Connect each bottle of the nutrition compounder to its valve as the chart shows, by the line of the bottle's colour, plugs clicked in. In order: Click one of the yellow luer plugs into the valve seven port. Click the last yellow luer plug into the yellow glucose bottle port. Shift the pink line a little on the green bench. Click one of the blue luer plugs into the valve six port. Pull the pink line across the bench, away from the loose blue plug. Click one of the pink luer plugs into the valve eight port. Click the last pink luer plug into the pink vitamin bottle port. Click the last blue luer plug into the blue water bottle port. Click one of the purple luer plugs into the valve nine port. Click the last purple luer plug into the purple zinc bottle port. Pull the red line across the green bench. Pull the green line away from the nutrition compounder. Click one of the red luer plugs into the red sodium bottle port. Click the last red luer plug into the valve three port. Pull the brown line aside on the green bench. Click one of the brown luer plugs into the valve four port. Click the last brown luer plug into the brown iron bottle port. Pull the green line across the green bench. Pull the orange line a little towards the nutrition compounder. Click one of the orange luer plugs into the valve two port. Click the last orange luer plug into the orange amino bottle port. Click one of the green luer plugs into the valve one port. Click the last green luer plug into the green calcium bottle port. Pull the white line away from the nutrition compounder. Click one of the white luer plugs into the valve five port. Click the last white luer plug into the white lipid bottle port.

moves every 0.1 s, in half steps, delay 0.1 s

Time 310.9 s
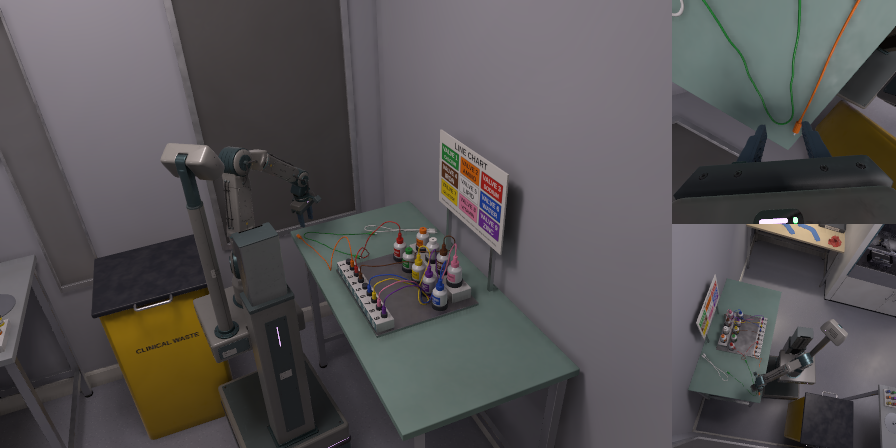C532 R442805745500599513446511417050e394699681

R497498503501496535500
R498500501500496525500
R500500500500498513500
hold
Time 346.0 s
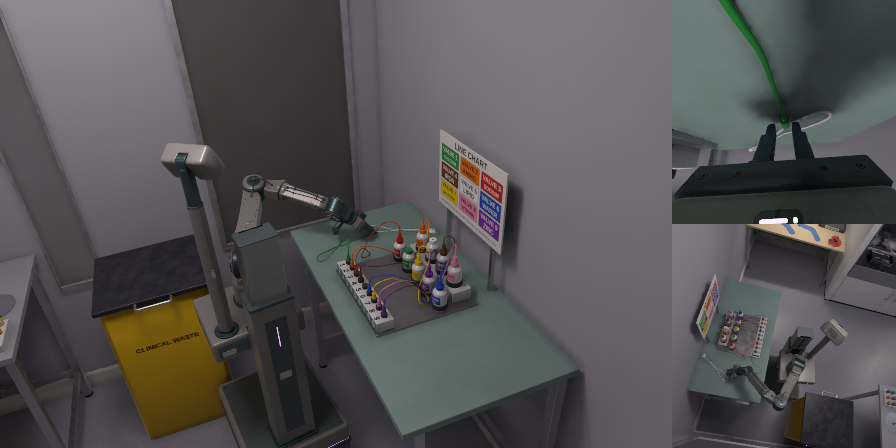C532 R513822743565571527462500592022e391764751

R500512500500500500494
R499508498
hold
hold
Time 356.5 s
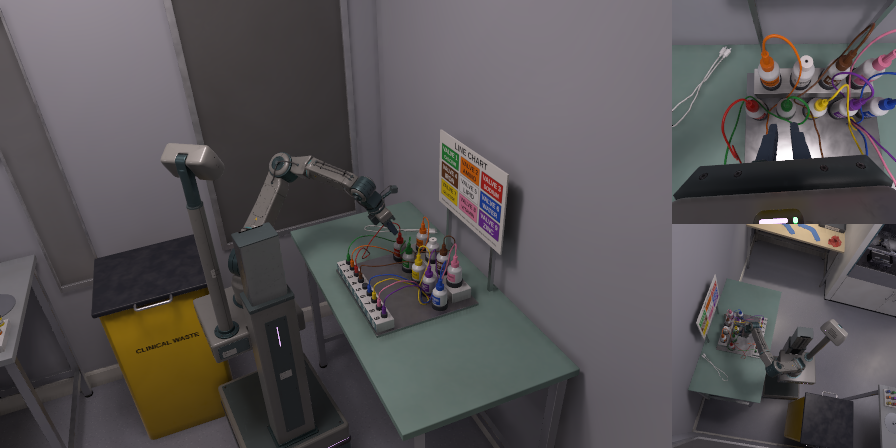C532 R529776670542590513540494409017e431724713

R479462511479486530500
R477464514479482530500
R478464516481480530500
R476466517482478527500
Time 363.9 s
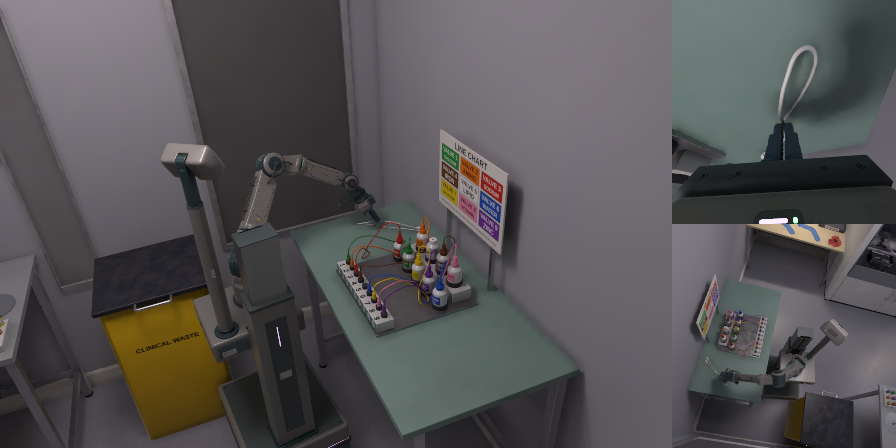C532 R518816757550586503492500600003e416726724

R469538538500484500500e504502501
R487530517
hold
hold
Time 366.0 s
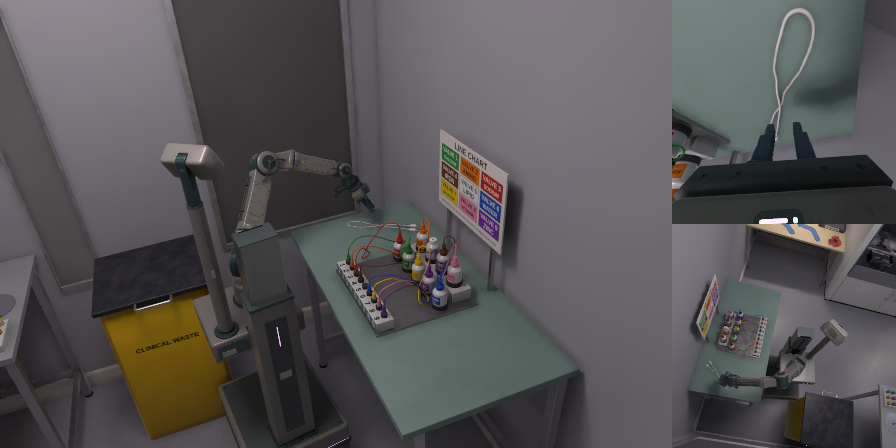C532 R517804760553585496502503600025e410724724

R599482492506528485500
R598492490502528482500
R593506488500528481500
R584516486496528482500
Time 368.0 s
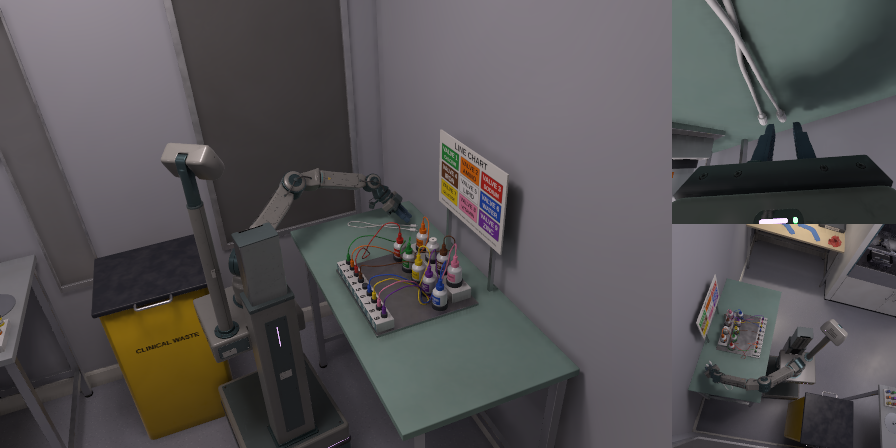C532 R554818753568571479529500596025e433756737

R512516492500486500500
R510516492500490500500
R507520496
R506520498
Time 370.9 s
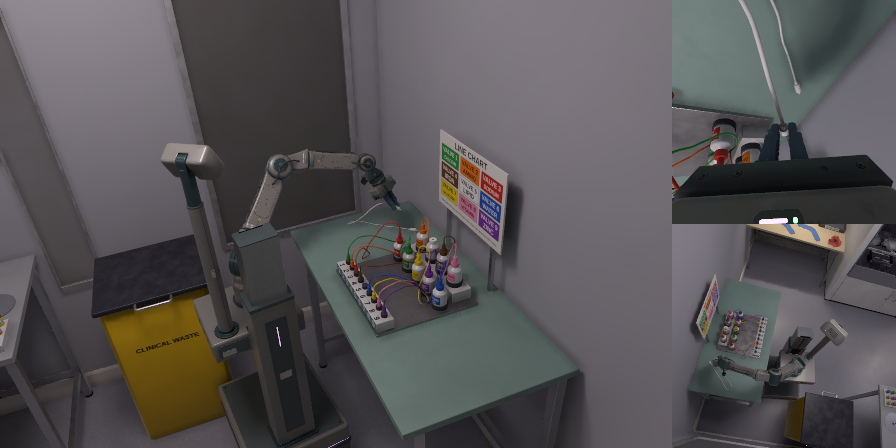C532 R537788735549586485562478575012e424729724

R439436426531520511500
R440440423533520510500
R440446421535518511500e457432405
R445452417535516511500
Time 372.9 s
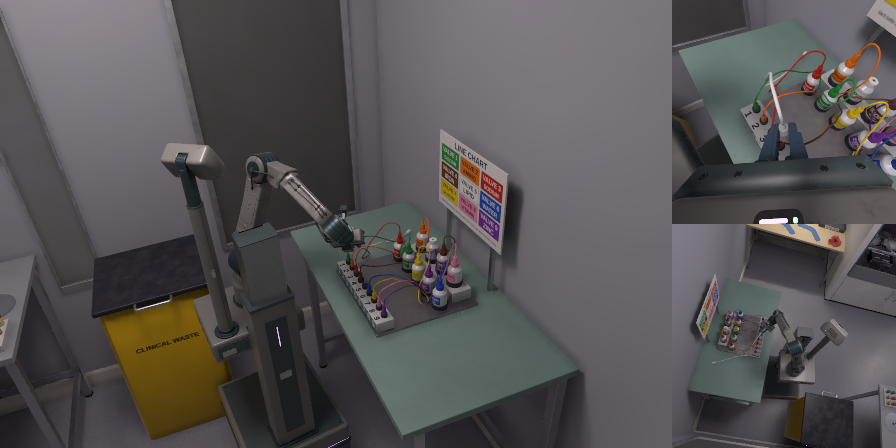C532 R494775646527572563596483478012e419701669

R490550444511536515500e554520497
R495548455508538512500e540518499
R499546465506538511500
R499544473505540509500
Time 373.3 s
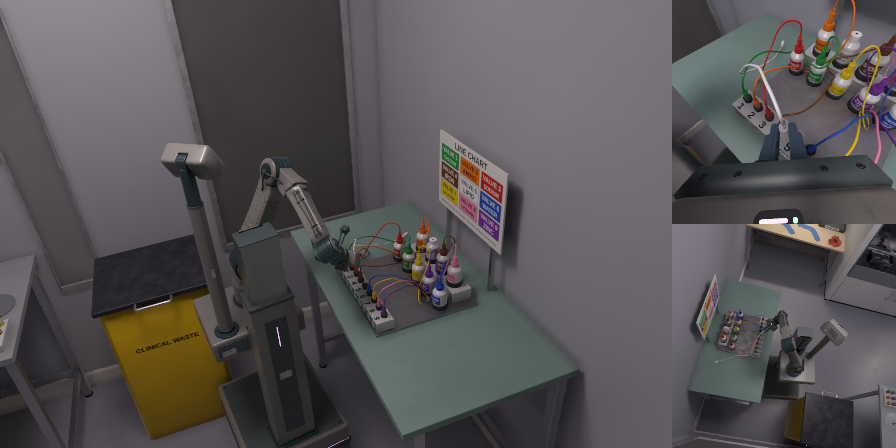C532 R492785635537570561588495453012e431705668

R502540480504540507500
R506538487502540506500
R509536495499540504500e498500524
R509532501499536503500e493500528
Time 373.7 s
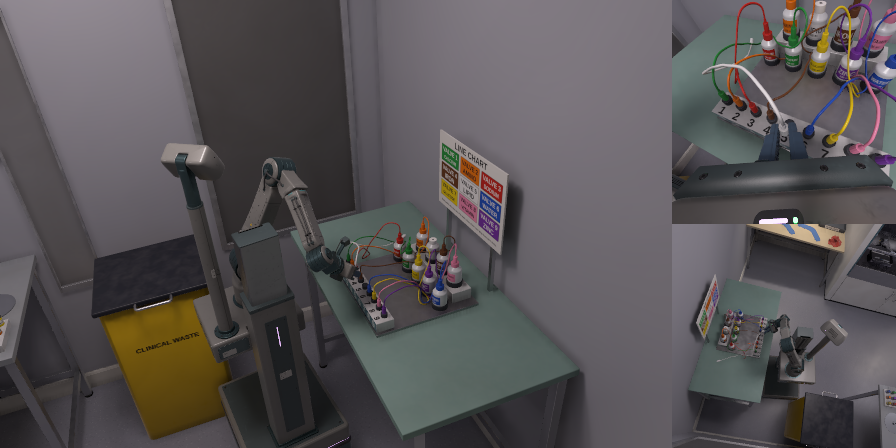C532 R493795631551570549569500427012e432706670

R513526506499530503500
R529522518498518501500
R541518528
R531512523500502500500
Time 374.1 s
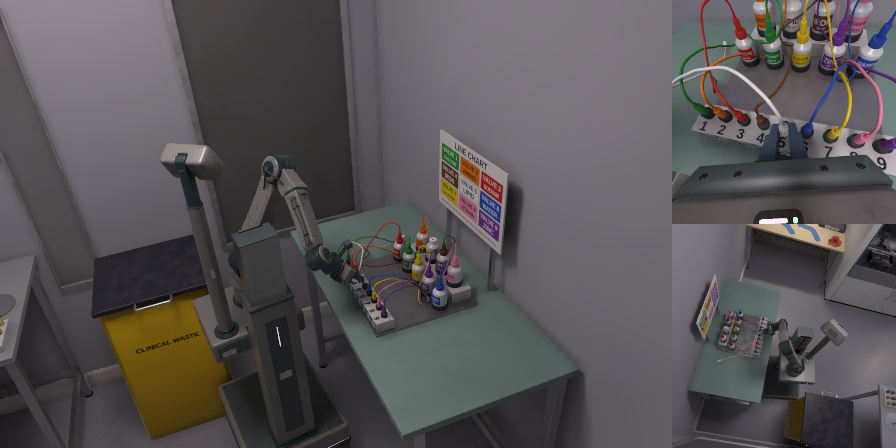C532 R497799633557571541558500418012e432707674

R511504509
hold
hold
hold
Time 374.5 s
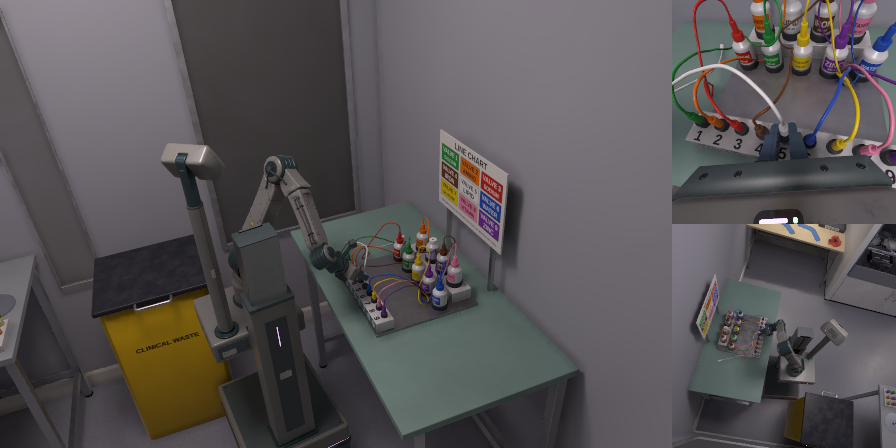C532 R500800635558571541557500418012e433708676

R500500500
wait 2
R497504499
R495510497
R496514499
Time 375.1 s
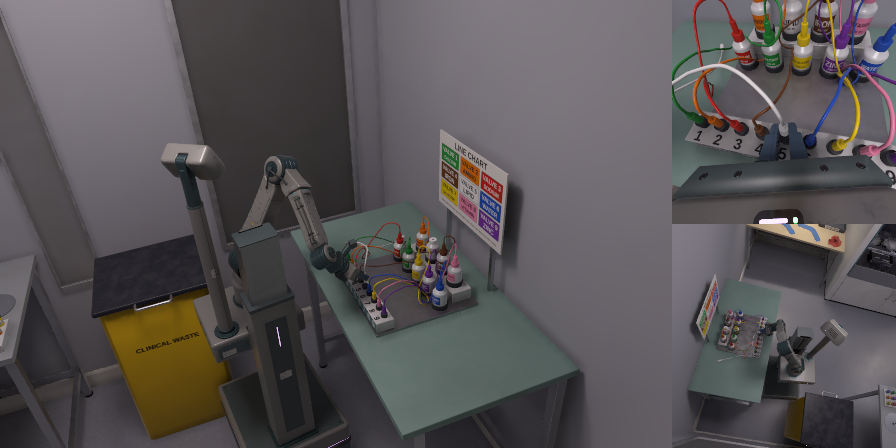C532 R500800635558571541557500418012e433708676

R497516499
R500518500
R500518500
R499514498
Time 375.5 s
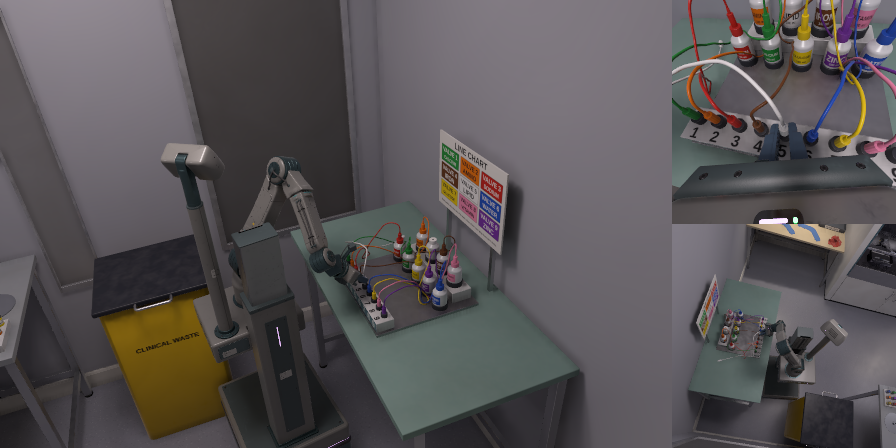C532 R499804635558571541558500418012e436709676

hold
R500508500
hold
R500508500
R500516500
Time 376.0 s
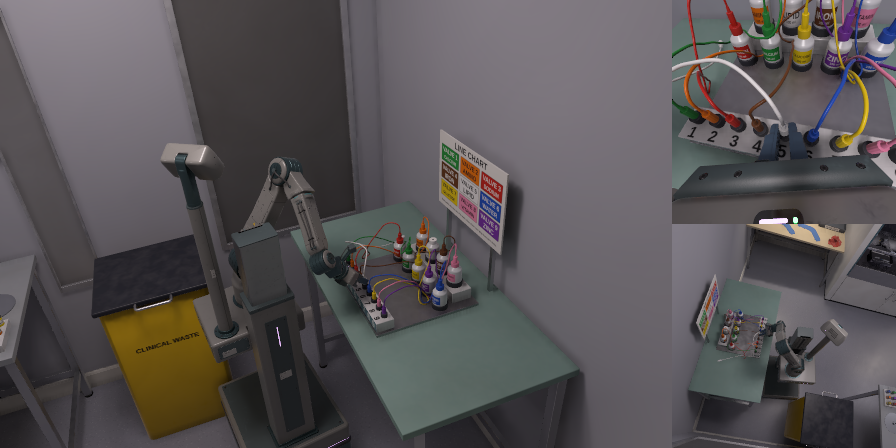C532 R499804635558570541558500418012e437710675

R500524500
R500524500
hold
hold
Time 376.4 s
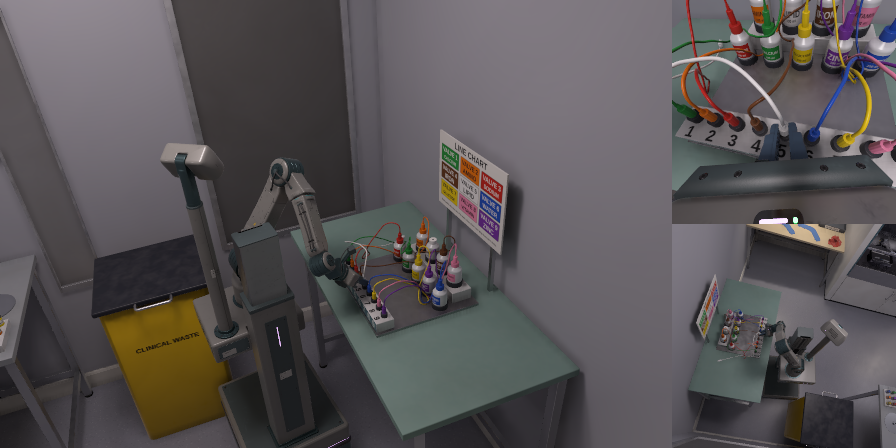C532 R499806635559569542558500418012e438710675

R500508500
R500500500
R500498500
hold
hold
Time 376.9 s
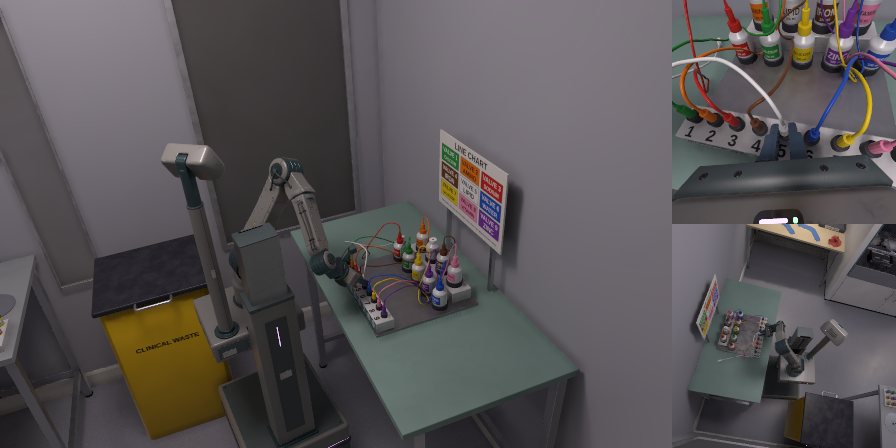C532 R499806635558571541557500418012e437710675

R499498498500500500516
hold
hold
hold
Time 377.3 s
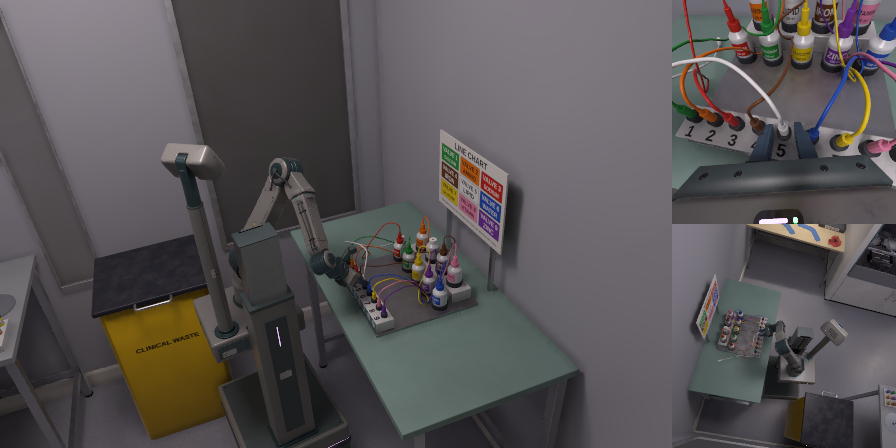C532 R499805635558571541557500418028e437710675

R495496497e501500502
R487486494e491494499
R478472484e475484494
R467458477e458476487
R469460477504504505500
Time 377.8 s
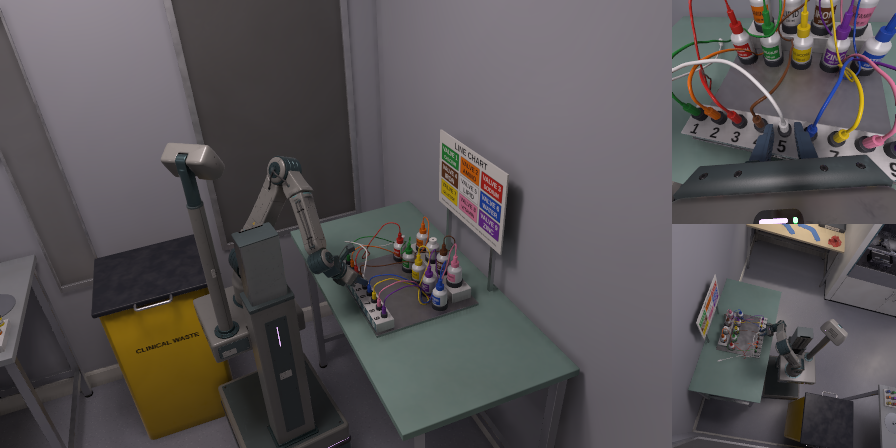C532 R497802634558571541558500418028e435708675

R480472486510508516500
R494482496515514526500
R499484498518516530500
R500480500518518530500
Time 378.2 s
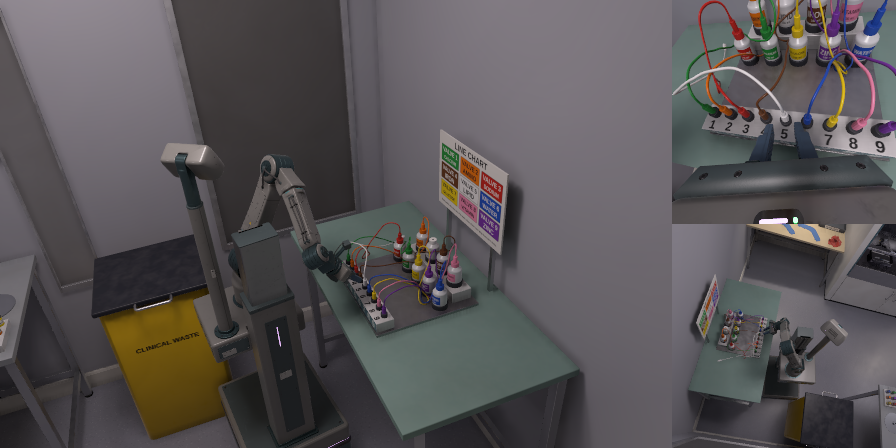C532 R493795630552575542550513415028e431706674

R502478499518520530500e521512512
R503474503518520530500e521514512
R506470504518520530500
R508466506518520530500
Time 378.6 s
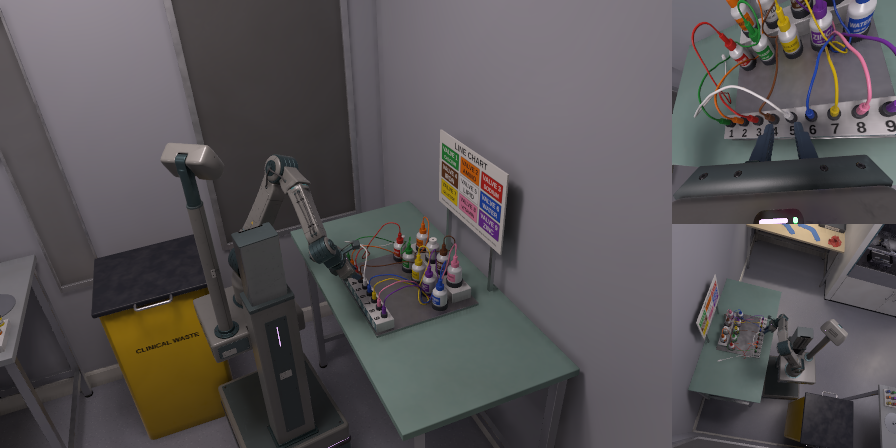C532 R493791630543578545535532412028e434708676

R511462509520522527500
R516456511520524527500
R520452514519524525500e513510508
R523450519519524525500e514510510
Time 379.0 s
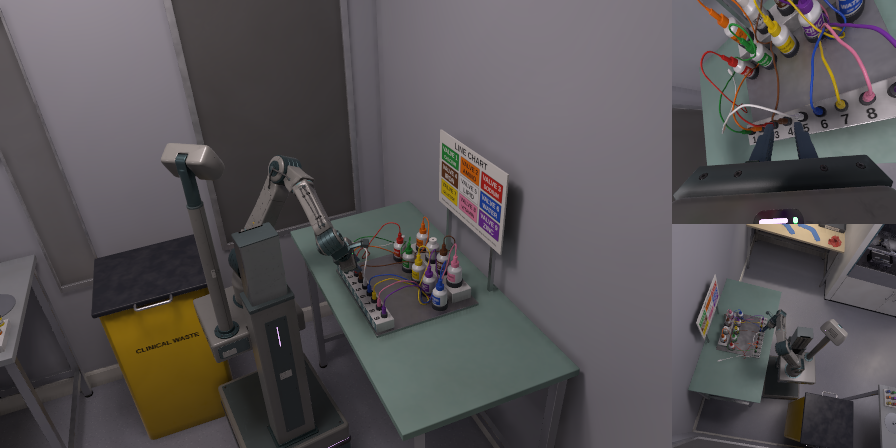C532 R495783632534579550513549414028e436710677

R530446526518524523500e510508509
R536442532520526523500e496498501
R541442541522528520500e483488493
R546444550523528518500
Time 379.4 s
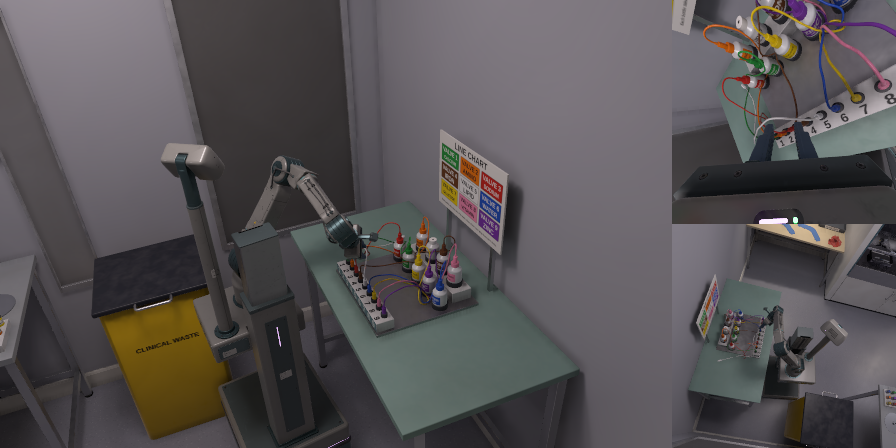C532 R501772637530578555489560421028e438711679

R551446557522528516500
R556454566522530516500
R555458570522530516500
R555466574523530513500e498508530
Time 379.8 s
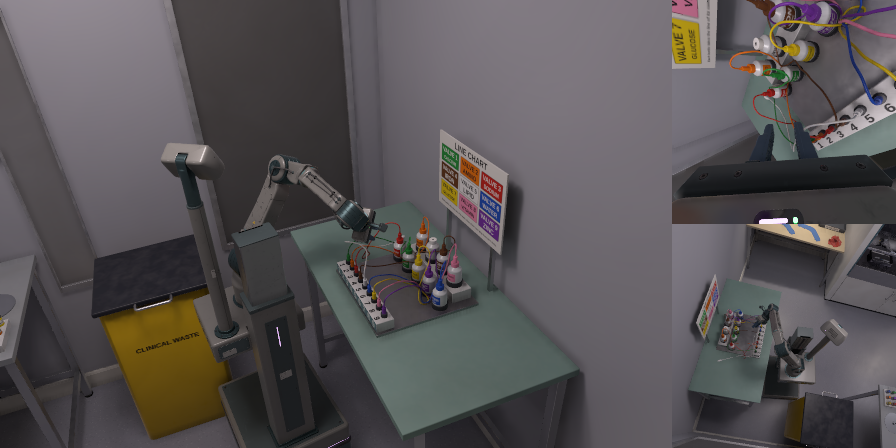C532 R511761649532573560466568436028e436710680

R554474579523530513500e497510535
R553484581522532514500e493508536
R547490581522530516500e491506537
R542498581522530516500e489508537
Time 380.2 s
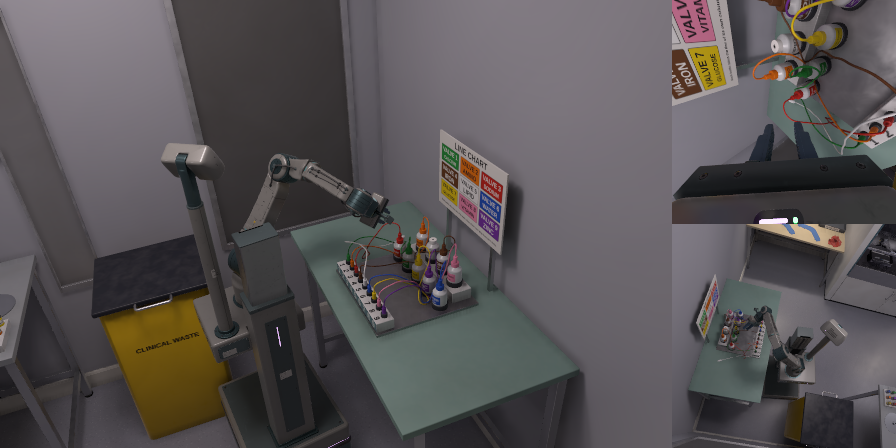C532 R524755667539566564444572459028e435712689

R538506580522530516500e486510541
R533512578520532516500
R529516574518532517500
R524520570518530517500
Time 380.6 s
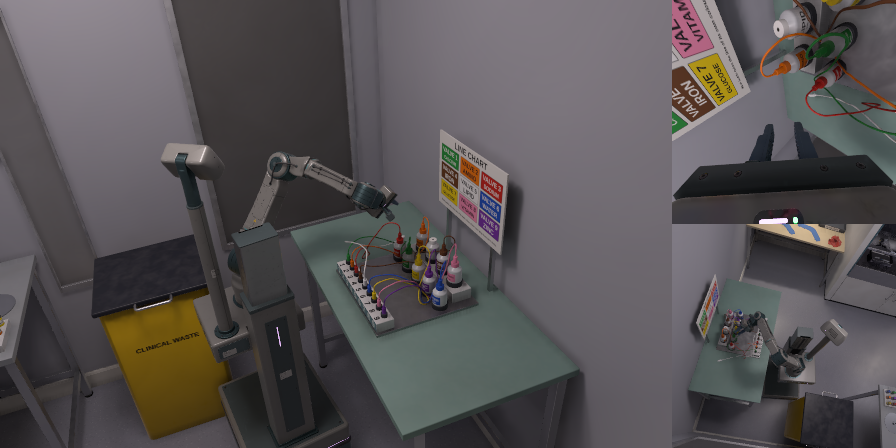C532 R531756681545562565431570481028e433714695

R519524568518530517500
R515528564518530517500e483516544
R512530561517530520500
R509534558517530520500
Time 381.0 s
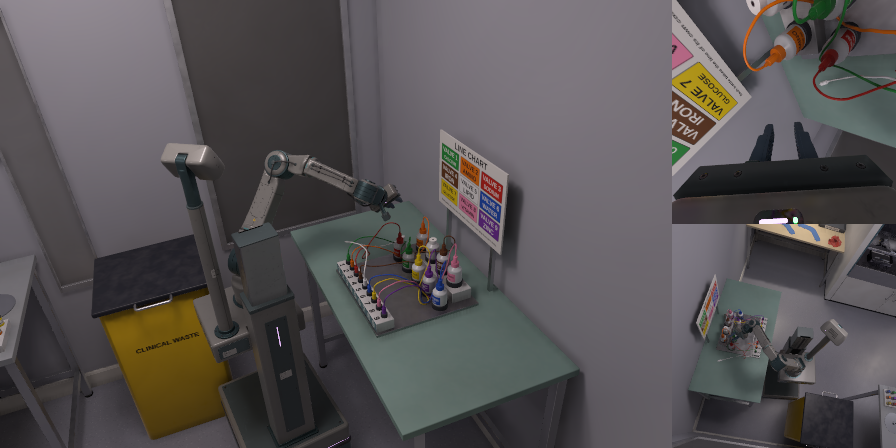C532 R535761696551559562421561506028e429716703

R506536555517530520500
R503538552515530520500
R502540550515532520500
R501542546515532520500e482522540
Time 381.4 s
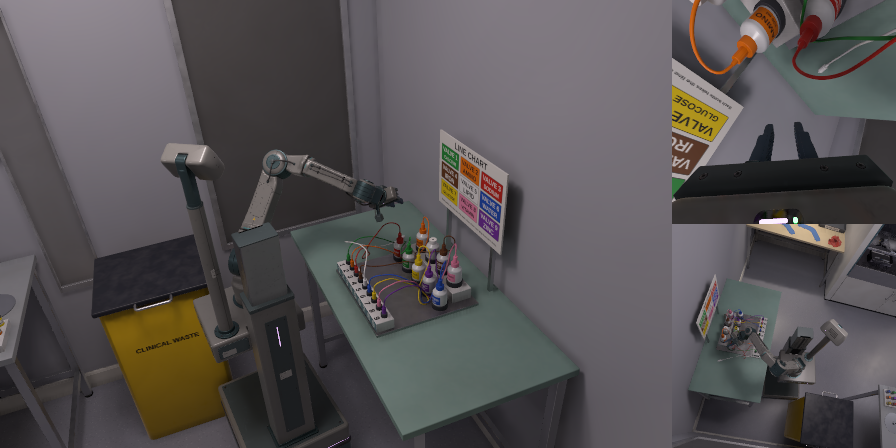C532 R537769707556560558417547531028e426719711

R498544543513530521500e484524541
R498548539513530521500
R495550535513530521500
R494554532513532521500
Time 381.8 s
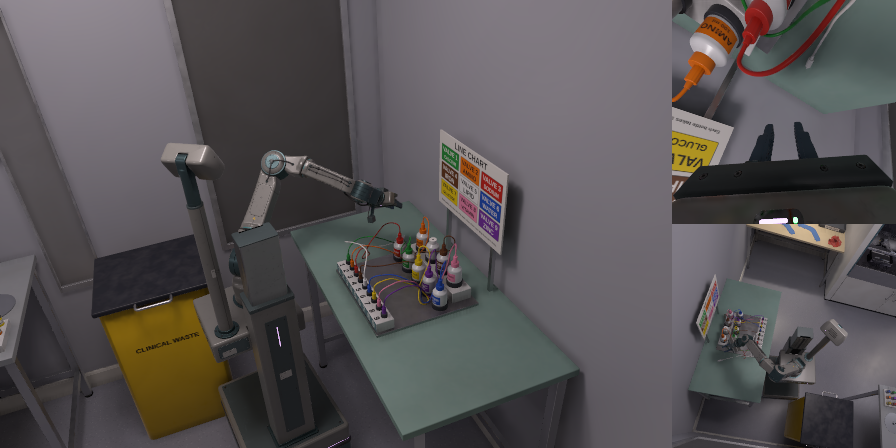C532 R537779718559563551422528556028e421724720

R493560530513532521500
R494566527513532519500e493530534
R493572522513532519500e497534535
R493580517511528520500e504536530
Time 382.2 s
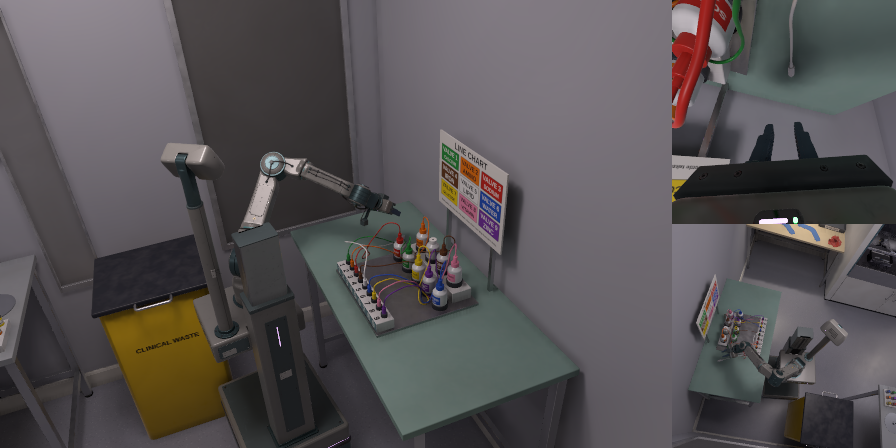C532 R536790723560566544432513572028e420728725

R495582510510524516500e510534524
R497574505506516511500e513532521
R499556503502508506500e513526514
R499536498501502502500e511518509
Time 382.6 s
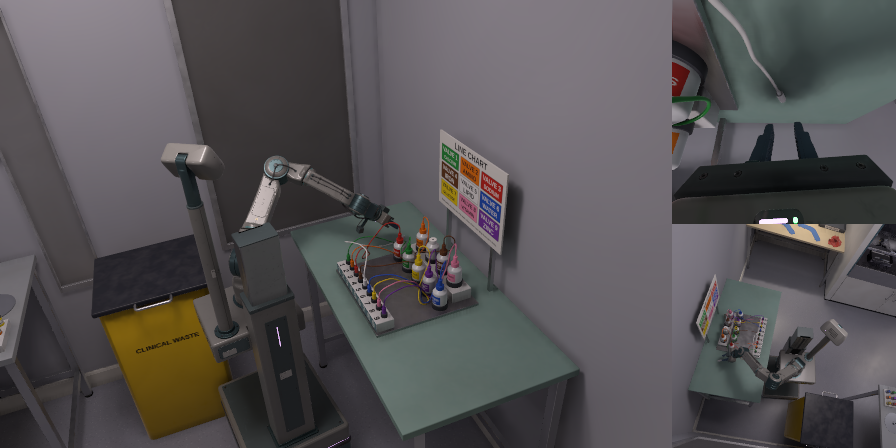C532 R535808726559571539445500584028e422736731

R499524498
R500512500
hold
R500500500
